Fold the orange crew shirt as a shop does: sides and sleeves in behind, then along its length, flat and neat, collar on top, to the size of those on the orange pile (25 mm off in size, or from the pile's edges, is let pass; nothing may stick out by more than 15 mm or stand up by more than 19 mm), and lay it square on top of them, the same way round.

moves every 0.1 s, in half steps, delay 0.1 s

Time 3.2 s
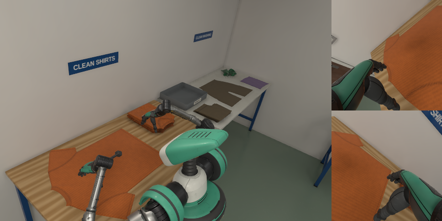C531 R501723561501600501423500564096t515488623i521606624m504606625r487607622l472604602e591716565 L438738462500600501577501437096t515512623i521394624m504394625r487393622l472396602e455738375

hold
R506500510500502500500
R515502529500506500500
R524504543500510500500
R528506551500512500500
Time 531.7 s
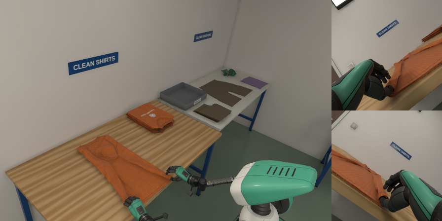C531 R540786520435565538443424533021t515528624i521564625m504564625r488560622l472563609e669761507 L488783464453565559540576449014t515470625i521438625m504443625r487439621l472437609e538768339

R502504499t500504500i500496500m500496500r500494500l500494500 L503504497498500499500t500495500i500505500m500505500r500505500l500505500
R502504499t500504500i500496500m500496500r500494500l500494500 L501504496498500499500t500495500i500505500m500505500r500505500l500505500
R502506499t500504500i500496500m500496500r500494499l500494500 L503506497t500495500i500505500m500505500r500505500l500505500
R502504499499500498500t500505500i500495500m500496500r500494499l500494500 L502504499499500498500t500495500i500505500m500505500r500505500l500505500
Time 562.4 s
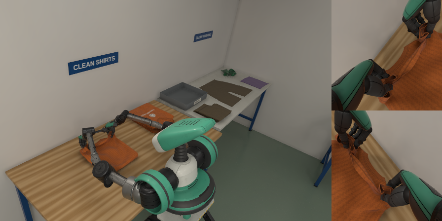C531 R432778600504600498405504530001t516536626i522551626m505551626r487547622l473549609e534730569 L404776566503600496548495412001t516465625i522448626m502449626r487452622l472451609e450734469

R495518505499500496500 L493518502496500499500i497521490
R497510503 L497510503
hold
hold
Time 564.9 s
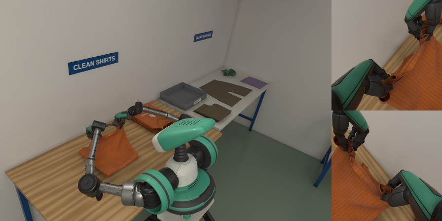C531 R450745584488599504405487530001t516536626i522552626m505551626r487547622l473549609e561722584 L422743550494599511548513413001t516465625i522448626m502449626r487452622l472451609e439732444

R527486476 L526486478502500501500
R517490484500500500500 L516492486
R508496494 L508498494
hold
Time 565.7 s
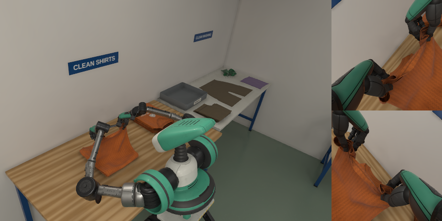C531 R455742580487599504406486530001t516536626i522552626m505551626r487547622l473549609e565721585 L427740546494599513548514413001t516465625i522448626m502449626r487452622l472451609e438733441

R484510512 L484510512
R481516518499500498500 L481514518498500499500
R481516518 L481516518498500499500
R481518518499500498500 L479516517498500499500
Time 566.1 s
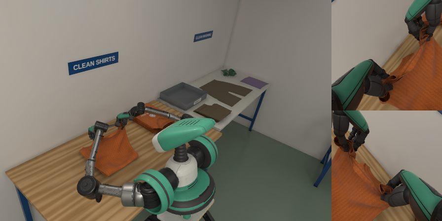C531 R452745583488599503405488530001t516536626i522552626m505551626r487547622l473549609e563722584 L424742548494599511548513413001t516465625i522448626m502449626r487452622l472451609e438733443

R479520517501500498500 L477518517498500499500e503496513
R476522521501500496500 L477522519496500499500
R476524521499500496500 L474526520496500499500
R476528523499500496500 L476528523497500497500
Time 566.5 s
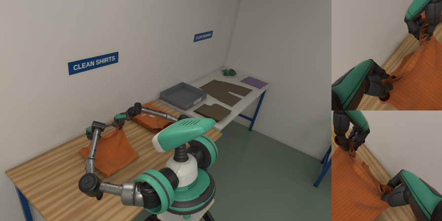C531 R448749586490599503405490530001t516536626i522552626m505551626r487547622l473549609e559723583 L420747552495600508548510413001t516465625i522448626m502449626r487452622l472451609e439733446

R476532523499500496500 L474530522497500497500
R474534522499500496500 L474534522496500499500
R473536524499500496500 L472538522496500499500
R474540522499500496500 L474540520494500498500
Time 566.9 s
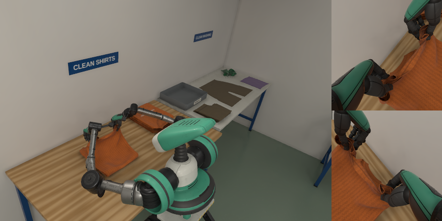C531 R443756591494600502405494530001t516536626i522552626m505551626r487547622l473549609e553725581 L414753557497600506548506412001t516465625i522448626m502449626r487452622l472451609e441733451

R476542521498500493500 L476540521494500498500
R478542519498500493500 L477540519494500498500
R479540517500500494500e465500483 L479540517495500497500
R481540516500500494500 L482540514493498496500
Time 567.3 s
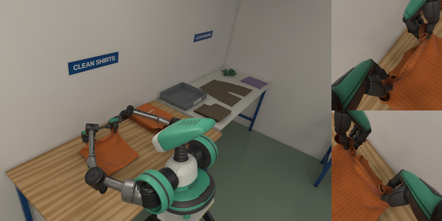C531 R438764595499600500404499530001t516536626i522551626m505551626r487547622l473549609e546727577 L410762561499600501548501412001t516465625i522449626m502449626r487452622l472451609e443734458

R484538514498500491500 L484538512493498496500
R487538511498500491500 L484536512492500498500
R487536509498500491500 L487536511494500498500
R489532510498502493500 L490532508494500498500
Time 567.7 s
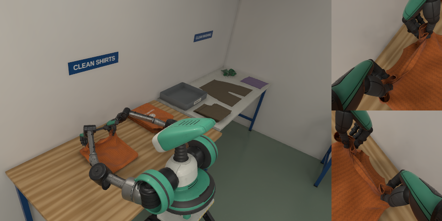C531 R435772597504600499405505529001t516536626i522551626m505551626r487547622l473549609e539727573 L406770563503600496548495412001t516465625i522449626m502449626r487452622l472451609e447733464

R492530508498502493500 L490530506495500497500
R492528506499500496500 L490526508495500497500
R493528504499500496500 L492526506494500498500
R492526506499500496500 L492524506494500498500
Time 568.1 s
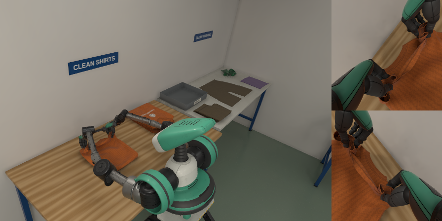C531 R433778599509600497405509530001t516536626i522551626m505551626r487547622l473549609e532728568 L405776565505600492548490413001t516465625i522449626m502449626r487452622l472451609e450732471

R495522505500500494500 L493520504
R498512501 L498512501
hold
hold
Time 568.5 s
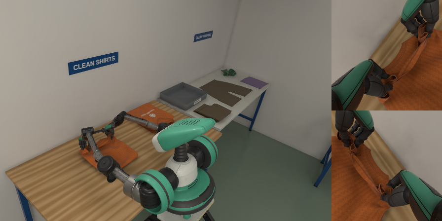C531 R432782600512599496405512530001t516536626i522551626m505551626r487547622l473549609e526728562 L404780566506599490547488413001t516465625i522449626m502449626r487452622l472451609e454731476

hold
hold
R498500501501500504500t503535484i497481492m500492496r500501500l499501500 L498500501501500502500t503466484i497519491m503509495r500499500l500499500
R497498503502500507500t501517493i499499499m499505499r499512502l496511502 L497500503505500503500t501483493i498503498m501496499r499488502l497491502
R497498503504500509500t499490499i500521502m499524501r498529502l498523503 L497498503507500504500t499510499i500480501m500481501r498472502l497474502
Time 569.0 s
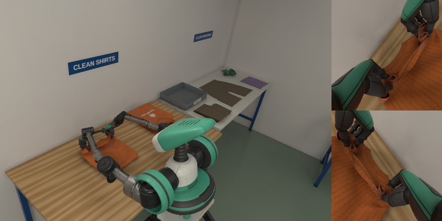C531 R432782600511599497405511530001t516535626i522551626m505551626r487547622l473549609e527728563 L404780566505599490547489413001t516465625i522449626m503449626r487452622l472451609e454731475

R496496501504500509500t499472500i500531500m499528501r500537500l502529501 L499498504507500504500t499528500i500467500m500471500r500467500l500469501
R496496501502500509500t499466499i499532498m500526499r501525498l502523499 L499496504509500504500t499533500i500472499m501475499r501478499l502476499
R494496500502500509500t500479499i499517497m500514499 L499498504509500504500t500520499i500483498m501487499r502491498l502487498
R496498501504500509500t500494499i499505499r501503499l501509498 L497496503509500504500t500506499i500495499m501492499r501494499l502493498
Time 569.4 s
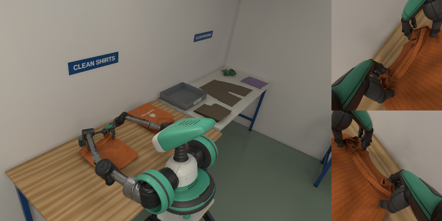C531 R431782600505600499405505530051t515514626i522581627m504579626r487583623l472579611e531730566 L403780567502600495548495412051t515487625i521419627m503422626r486420623l471419611e452734472

R496496501503500511500 L499496504509500504500t500499500m500496500
R498496501503500511500t500501500 L499496504511500505500t500499500
R496494501503500511500 L499498504511500507500
R496496501505500512500 L498496506511500507500
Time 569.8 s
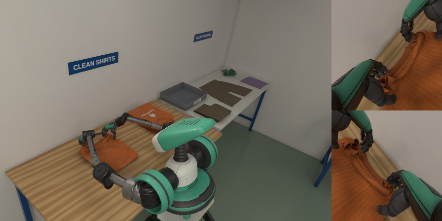C531 R429781601498600501405497530063t515508624i521586626m504585625r488586622l473587610e534732569 L402779568499600502548502412063t515492624i521414626m504415625r487414622l472413609e450737468

R495494503503500513500 L497496503511500505500e489506480
R495494505503500513500 L497494505513500505500
R493492502503500513500 L497492505513500507500
R496494501505500512500 L499494504511500507500
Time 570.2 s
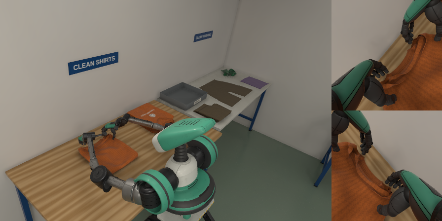C531 R428781601489599503405488530063t515508624i521586626m504585625r488586622l473588609e538734571 L401778569494599510548512413062t515492624i521414626m504415625r487414622l473412609e448739464

R495494503505500512500 L497494503511500505500
R495494503503500511500 L497494505509500504500
R495494505501500511500e509498506 L497494505509500504500
R495494505502500509500 L495492505509500504500
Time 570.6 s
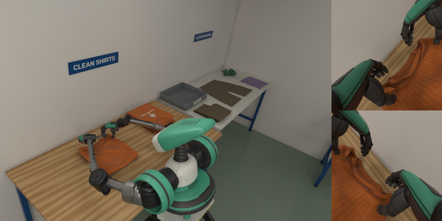C531 R426779602481598506406480529063t515508624i521586626m504585625r488586622l473588609e540735573 L401777571490598518547520414062t515492624i521414626m504415625r487414622l473412609e447741461

R493492502504500509500 L495494505507500504500
R493492502504500509500 L494492507507500504500
R495492505502500507500 L496494507507500504500
R495492505502500507500 L497494505507500504500
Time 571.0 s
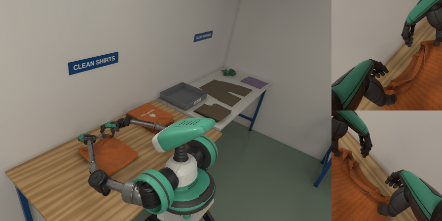C531 R425778602475596508408473528063t515508624i521586626m504585625r488586622l473588609e542735573 L399776572488597523546526415062t515492624i521414626m504415625r487414622l473412609e447741460

R498494501502500507500 L498494501505500503500
L498494499503500503500
R500498500
hold
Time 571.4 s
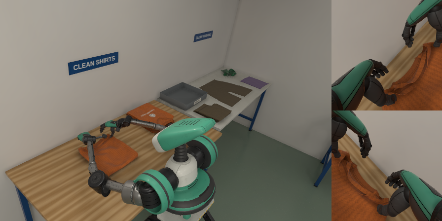C531 R424777603471595509409469528063t515508624i521586626m504585625r488586622l473588609e543736574 L399775573485595527546531416062t515492624i521414626m504415625r487414622l473412609e446742460

hold
hold
R505480497499500498500 L505480495499500498500
R510460494499500496500 L508460492497500497500
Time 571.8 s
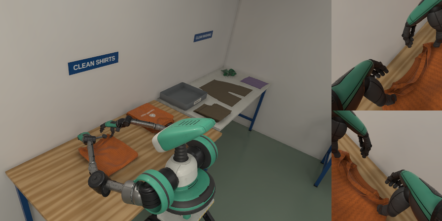C531 R424777603471595509409469528063t515508624i521586626m504585625r488586622l473588609e542736574 L399775573485595527546530416062t515492624i521414626m504415625r487414622l473412609e446742459

R515446491498500493500 L511446488495500497500
R520448489498500491500 L513450483493500496500
R523448490498500491500 L514448479493500496500
R528450489496500491500 L517452473491500496500
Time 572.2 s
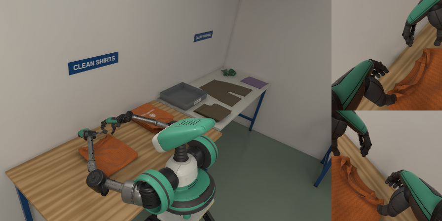C531 R427767602475597508408474529063t515508624i521586626m504586625r488586622l473588609e544732576 L401765570488597523547526415062t515492624i521414626m504415625r487414622l473412609e445739458

R539448485496500491500 L521450466491500496500
R550448484496500491500 L524448455491500496500
R561446481497500489500 L528448441489500493500
R571446479495500488500e552470524 L532448432489500493500e480478449
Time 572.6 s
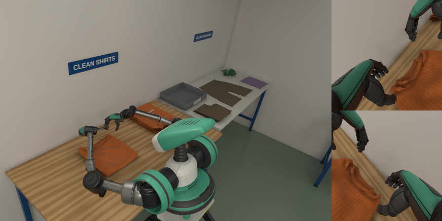C531 R436757599481598506407480530063t515508624i521586626m504586625r488586622l473588609e550728579 L405755562490598517548520414062t515492624i521414626m504415625r487414622l473412609e442736453

R580448477495500488500 L535452422487500493500
R587452475495500488500 L538454417487500493500
R588458471495500486500 L542460416487500493500
R586462471495502486500 L542464418487498493500
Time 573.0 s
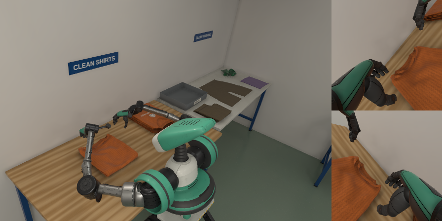C531 R452747594489599504406488531063t515508624i521586626m504586625r488586622l473588609e561723584 L412746546494599510549512413062t515492624i521414626m504415625r487414622l473412609e438732442

R582468470495502486500 L543470422487498493500
R578472469495500486500 L544472427489500493500
R575476468495500488500e548482504 L543476431489500493500
R570480469495500488500 L542480434489500493500
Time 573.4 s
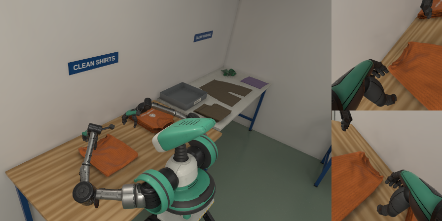C531 R469741588497600501405497532063t515508624i521586626m504586625r488586622l473588609e573720586 L421739530498600503550504413062t515492624i521414626m504415625r487414622l473412609e437731432

R566482470497500489500 L540482440489500493500
R559486470496500491500 L539486444491500494500
R555490473496500493500 L536488449491498494500e500488467
R550492474496500493500 L533492453493498494500
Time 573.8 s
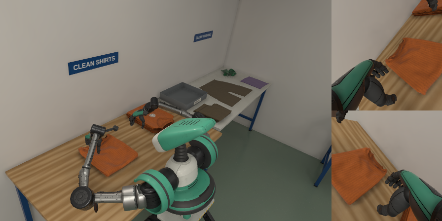C531 R482738582503600499406503533063t515508624i521586626m504586625r488586622l473588609e582718586 L429736518501600497550497414062t515492624i521414626m504415625r487414622l473412609e437729424

R548494475498500491500 L530492456493500496500
R543494478498500493500 L528494462493500496500
R526496486 L519496476
R510498494499500498500
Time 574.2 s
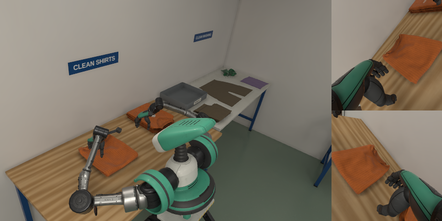C531 R491736578507600498406508533063t515508624i521586626m504586625r488586622l473588609e588717586 L435735509504600493551492414062t515492624i521414626m504415625r487414622l473412609e437727418

hold
hold
R500500500
hold
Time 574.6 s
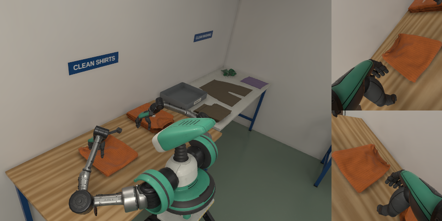C531 R492737577508600497406509533063t515508624i521586626m504586625r488586622l473588609e589717586 L435735509504600492551491414062t515492624i521414626m504415625r487414622l473412609e437727417

hold
B505500500
B514500500
B523499501
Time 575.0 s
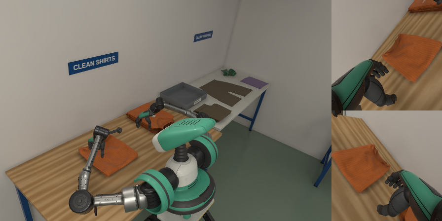C531 R491736578508600498406508533063t515508624i521586626m504586625r488586622l473588609e588717586 L435734509504600493551492414062t515492624i521414626m504415625r487414622l473412609e437727418

B526499501
B524499501
B517500500
hold
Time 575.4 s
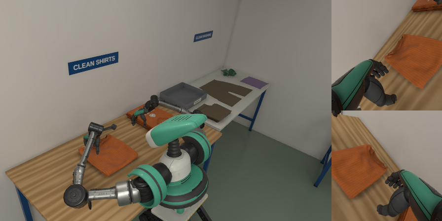C531 R483737585509600497406509533063t515508624i521586626m504586625r488586622l473588609e581717593 L427736517505600492551491415062t515492624i521414626m504415625r487414622l473412609e430727424

hold
hold
hold
hold
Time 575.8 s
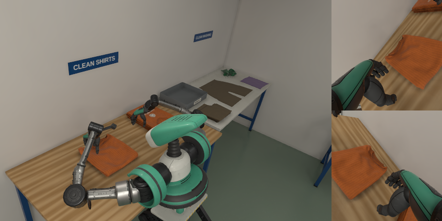C531 R483736585508600498406508533063t515508624i521586626m504586625r488586622l473588609e580717594 L427734516504600493551492414062t515492624i521414626m504415625r487414622l473412609e428727425

L498502501
hold
hold
R483502504 L494502517
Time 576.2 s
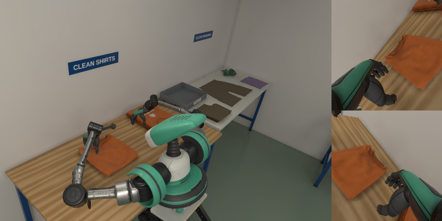C531 R483737585508600497406509533063t515508624i521586626m504586625r488586622l473588609e580717594 L426735517504600492551491414062t515492624i521414626m504415625r487414622l473412609e428727425

R461506508 L482504537
R445510513 L477508550500502500500
R443510514500498500500 L474510553
R441512514 L473512555
